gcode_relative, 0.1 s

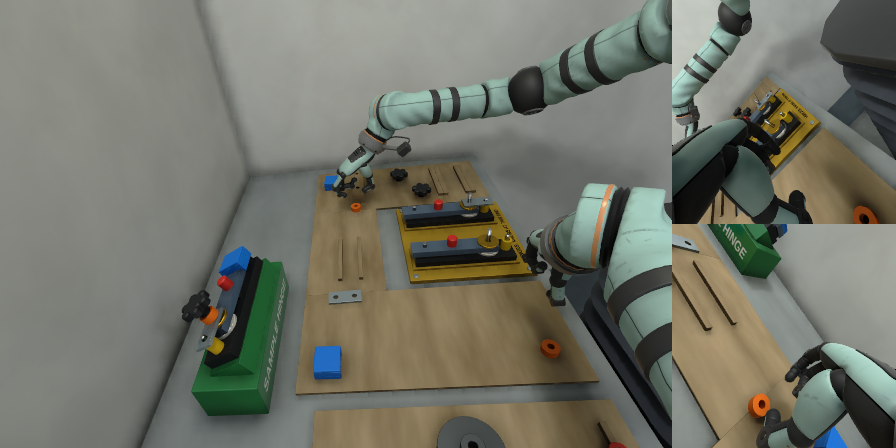R 549 -406 43, 0 0 -100, 97 26 0, 22, tips 13 15 91, 13 64 93, 5 36 63. L 290 -55 98, -1 0 -100, 1 100 0, 30, tips 13 -10 91, 13 -69 91, 5 -36 62. Base. Camera 528 300 501, 8 -79 -60, -99 -2 -11

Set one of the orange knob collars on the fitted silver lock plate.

T1 G91 G1 X0.0 Y0.0 Z0.0 A0.0 B0.0 C0.0 S52.2
T1 M100 (thumb) 1.0 -10.3 3.6
T1 M100 (index) 0.9 9.9 3.3
T1 M100 (middle) 0.0 16.8 17.9
T2 G91 G1 X0.0 Y0.0 Z0.0 A0.0 B0.0 C0.0 S30.0
